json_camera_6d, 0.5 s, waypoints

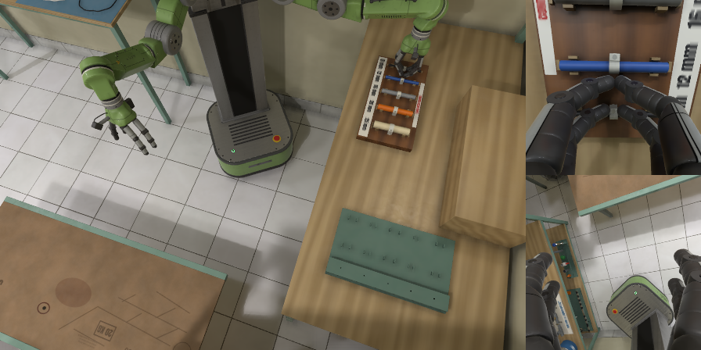R -422 -114 1134, 12 66 74, -81 -36 45, 126, tips 18 -74 147, 18 74 147, -18 74 147, -18 -74 147. L 531 -391 1291, 1 54 84, -94 -28 19, 0, tips 18 8 147, 18 -6 147, -18 -11 147, -18 13 147. Base. Camera 1094, -7 -41 -91
{"right": {"position": [-0.422, -0.114, 1.134], "rotation": [-0.568, 0.661, -0.489, -0.813, -0.362, 0.455], "gripper": 0.126, "thumb": [0.018, -0.074, 0.147], "index": [0.018, 0.074, 0.147], "middle": [-0.018, 0.074, 0.147], "ring": [-0.018, -0.074, 0.147]}, "left": {"position": [0.531, -0.391, 1.291], "rotation": [-0.339, 0.794, -0.505, -0.941, -0.278, 0.194], "gripper": 0.000, "thumb": [0.018, 0.008, 0.147], "index": [0.018, -0.006, 0.147], "middle": [-0.018, -0.011, 0.147], "ring": [-0.018, 0.013, 0.147]}, "base": [0.000, 0.000, 0.000]}

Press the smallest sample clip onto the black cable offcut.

{"right": {"position": [-0.422, -0.114, 1.134], "rotation": [-0.568, 0.662, -0.489, -0.813, -0.362, 0.455], "gripper": 0.126, "thumb": [0.018, -0.074, 0.147], "index": [0.018, 0.074, 0.147], "middle": [-0.018, 0.074, 0.147], "ring": [-0.018, -0.074, 0.147]}, "left": {"position": [0.531, -0.394, 1.284], "rotation": [-0.338, 0.794, -0.505, -0.941, -0.278, 0.193], "gripper": 0.000, "thumb": [0.018, 0.005, 0.145], "index": [0.018, 0.000, 0.144], "middle": [-0.018, -0.003, 0.145], "ring": [-0.018, 0.005, 0.144]}, "base": [0.000, 0.000, 0.000]}
